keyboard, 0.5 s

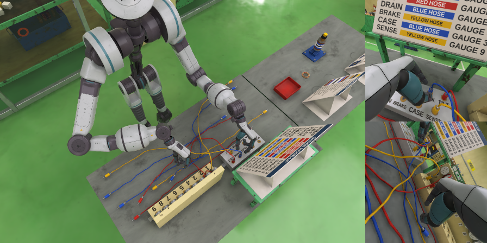R -11 1517 541, -5 89 -45, 92 -14 -37, 14, tips 22 34 153, 23 82 155, 9 54 93. L 348 1476 623, -26 78 -58, -93 -4 36, 14, tips 21 -34 153, 23 -82 155, 9 -54 93. Base. Camera 1580, 0 88 48, 100 0 0

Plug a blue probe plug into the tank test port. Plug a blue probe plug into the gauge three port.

R> a17 f5 s24 k6 e4 j4 x5 thumb 0 7 -1 index 1 -7 -1 middle 0 0 -1
